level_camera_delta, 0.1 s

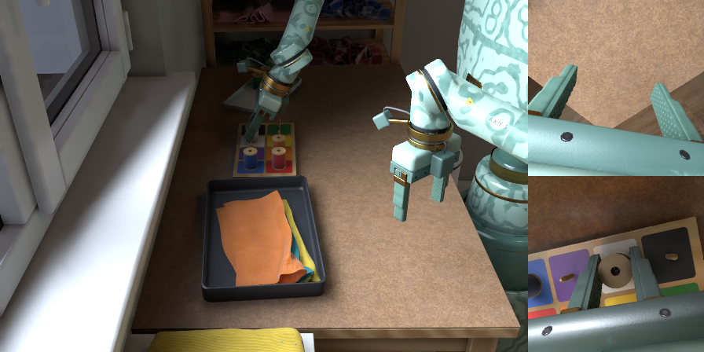R -51 669 1233, -47 88 2, 3 -1 100, 29. L 248 588 811, 1 100 0, 82 0 57, 80. Base. Camera 715, -1 54 84, 100 3 0

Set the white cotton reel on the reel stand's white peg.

R500504500500500500495 L500500500 B500500500
